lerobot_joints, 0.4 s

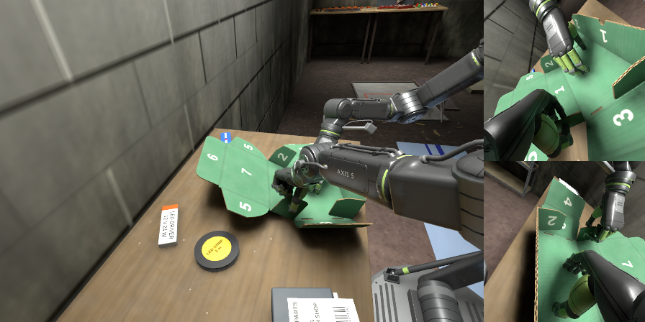R joints 34 21 -42 92 56 -71 -33, 466 -33 817, 1 1 -100, 31 95 1, 70, tips 10 6 124, 21 91 125, 5 91 125, -12 92 122, -28 93 108. L joints 85 39 -110 90 82 -31 -21, 543 132 855, 23 16 -96, -33 94 7, 2, tips 17 -32 107, 19 -55 108, 6 -44 74, -10 -40 66, -21 -39 60. Torso joints 443. Base. Camera 472 654 1356, 28 -78 -56, -95 -30 -6
{"right_j1.pos": 33.5, "right_j2.pos": 20.6, "right_j3.pos": -42.0, "right_j4.pos": 91.5, "right_j5.pos": 56.4, "right_j6.pos": -71.0, "right_j7.pos": -32.6, "right_grip.pos": 73, "right_thumb_x.pos": 10.1, "right_thumb_y.pos": 6.2, "right_thumb_z.pos": 123.6, "right_index_x.pos": 20.9, "right_index_y.pos": 90.9, "right_index_z.pos": 125.4, "right_middle_x.pos": 4.8, "right_middle_y.pos": 91.1, "right_middle_z.pos": 125.1, "right_ring_x.pos": -12.0, "right_ring_y.pos": 91.7, "right_ring_z.pos": 121.8, "right_little_x.pos": -27.8, "right_little_y.pos": 92.6, "right_little_z.pos": 108.0, "left_j1.pos": 85.2, "left_j2.pos": 39.0, "left_j3.pos": -110.4, "left_j4.pos": 90.0, "left_j5.pos": 81.6, "left_j6.pos": -30.9, "left_j7.pos": -20.7, "left_grip.pos": 2, "left_thumb_x.pos": 17.2, "left_thumb_y.pos": -32.3, "left_thumb_z.pos": 106.9, "left_index_x.pos": 19.0, "left_index_y.pos": -55.3, "left_index_z.pos": 108.4, "left_middle_x.pos": 6.1, "left_middle_y.pos": -43.6, "left_middle_z.pos": 74.4, "left_ring_x.pos": -9.6, "left_ring_y.pos": -40.5, "left_ring_z.pos": 66.3, "left_little_x.pos": -21.4, "left_little_y.pos": -39.4, "left_little_z.pos": 59.6, "t1.pos": 442.6, "forward.pos": 0.0, "left.pos": 0.0, "turn_left.pos": 0.0}

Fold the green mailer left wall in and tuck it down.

{"right_j1.pos": 33.5, "right_j2.pos": 20.7, "right_j3.pos": -42.0, "right_j4.pos": 91.8, "right_j5.pos": 56.4, "right_j6.pos": -71.1, "right_j7.pos": -32.4, "right_grip.pos": 72, "right_thumb_x.pos": 16.1, "right_thumb_y.pos": 4.5, "right_thumb_z.pos": 124.5, "right_index_x.pos": 21.0, "right_index_y.pos": 91.0, "right_index_z.pos": 125.4, "right_middle_x.pos": 4.3, "right_middle_y.pos": 88.7, "right_middle_z.pos": 125.8, "right_ring_x.pos": -12.0, "right_ring_y.pos": 92.0, "right_ring_z.pos": 121.8, "right_little_x.pos": -27.9, "right_little_y.pos": 92.6, "right_little_z.pos": 108.2, "left_j1.pos": 85.3, "left_j2.pos": 39.1, "left_j3.pos": -110.4, "left_j4.pos": 90.3, "left_j5.pos": 81.4, "left_j6.pos": -31.0, "left_j7.pos": -20.5, "left_grip.pos": 0, "left_thumb_x.pos": 18.7, "left_thumb_y.pos": -43.9, "left_thumb_z.pos": 99.9, "left_index_x.pos": 21.1, "left_index_y.pos": -44.1, "left_index_z.pos": 100.9, "left_middle_x.pos": 6.1, "left_middle_y.pos": -43.9, "left_middle_z.pos": 71.4, "left_ring_x.pos": -9.6, "left_ring_y.pos": -40.5, "left_ring_z.pos": 63.3, "left_little_x.pos": -20.9, "left_little_y.pos": -39.4, "left_little_z.pos": 56.5, "t1.pos": 442.4, "forward.pos": -0.1, "left.pos": 0.0, "turn_left.pos": 0.0}
